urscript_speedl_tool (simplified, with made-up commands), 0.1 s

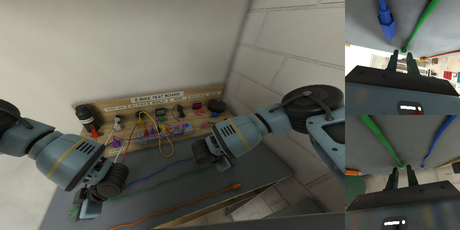R 266 501 277, 76 62 20, -25 0 97, 23. L -331 501 96, -75 62 -22, 28 0 -96, 23. Base. Head -4 40. Camera 522, 0 64 77, 100 0 0

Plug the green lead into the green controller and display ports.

right: speedl(in_tool([0.012, -0.005, 0.011, 0.00, 0.00, 0.00]), a=5)
right: rq_move(202)
left: speedl(in_tool([0.012, 0.001, 0.011, 0.00, 0.00, 0.00]), a=5)
left: rq_move(201)
set_base([0.000, 0.000, 0.00])
set_head([0.00, 0.00])
